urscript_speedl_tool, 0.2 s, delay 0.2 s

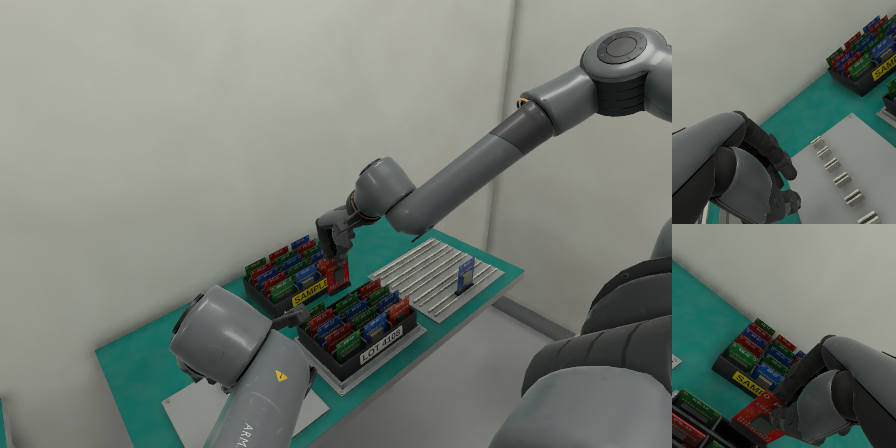R -41 478 663, -5 100 3, -65 -5 76, 0, tips 16 41 123, 24 54 124, 6 53 124, -13 42 57. L -197 466 387, -5 100 6, 63 8 -77, 10, tips 16 -34 123, 25 -60 124, 6 -60 124, -13 -40 67. Camera 643, -5 52 86, 100 9 0

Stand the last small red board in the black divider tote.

speedl(in_tool([-0.001, 0.000, 0.000, 0.00, 0.00, 0.00]), a=5) # right
rq_move(255) # right
set_thumb([0.000, 0.000, 0.000]) # right
set_index([0.000, 0.000, 0.000]) # right
set_middle([0.000, 0.000, 0.000]) # right
set_ring([0.000, 0.000, 0.000]) # right
speedl(in_tool([0.001, 0.000, 0.000, 0.00, 0.00, 0.00]), a=5) # left
rq_move(231) # left
set_thumb([0.000, 0.000, 0.000]) # left
set_index([0.000, 0.000, 0.000]) # left
set_middle([0.000, 0.000, 0.000]) # left
set_ring([0.000, 0.000, 0.000]) # left
